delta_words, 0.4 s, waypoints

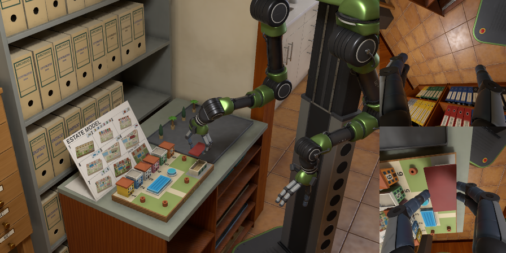R 43 1166 1731, 0 100 1, 86 0 -51, 47, tips 0 -32 145, 12 32 147, -12 32 146. L 402 1172 1371, -38 90 -22, 79 43 44, 126, tips 0 75 145, 12 -74 147, -12 -74 147. Base. Camera 2095, 0 52 85, 100 0 0

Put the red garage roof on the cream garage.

R right 1 down 62 near 5 tipnear 1 ccw 1 close 15t500511498i500491498m500491498 L right 0m500500500 B500500500
